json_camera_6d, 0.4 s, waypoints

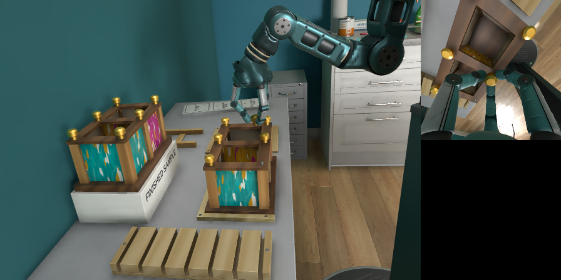R 118 -59 909, 12 90 41, 98 -4 -20, 20, tips 0 -19 152, 16 9 152, -15 9 152. Base. Camera 525, -11 -91 -40
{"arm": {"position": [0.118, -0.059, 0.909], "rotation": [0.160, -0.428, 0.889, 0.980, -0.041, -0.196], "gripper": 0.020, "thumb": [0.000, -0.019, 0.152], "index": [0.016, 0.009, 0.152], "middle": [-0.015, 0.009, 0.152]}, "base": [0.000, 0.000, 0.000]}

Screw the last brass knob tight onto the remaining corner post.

{"arm": {"position": [0.114, -0.012, 0.806], "rotation": [-0.110, -0.389, 0.915, 0.987, -0.149, 0.056], "gripper": 0.005, "thumb": [0.000, -0.012, 0.149], "index": [0.007, 0.003, 0.147], "middle": [-0.006, 0.003, 0.147]}, "base": [0.000, 0.000, 0.000]}
